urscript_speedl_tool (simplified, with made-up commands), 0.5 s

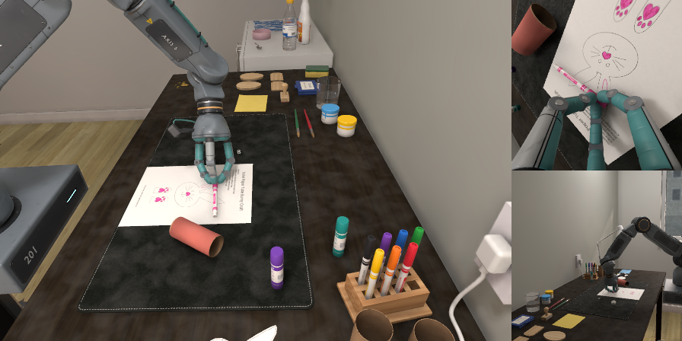R -120 458 612, 1 85 -53, -2 53 85, 5, tips 0 -9 145, 10 3 146, -11 5 146. Camera 480, -3 58 81, 100 5 0

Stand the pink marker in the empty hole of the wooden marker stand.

speedl(in_tool([-0.001, -0.012, -0.017, 0.00, 0.00, 0.00]), a=5)
rq_move(255)
set_thumb([0.000, -0.006, 0.002])
set_index([0.003, 0.003, 0.002])
set_middle([-0.004, 0.003, 0.003])
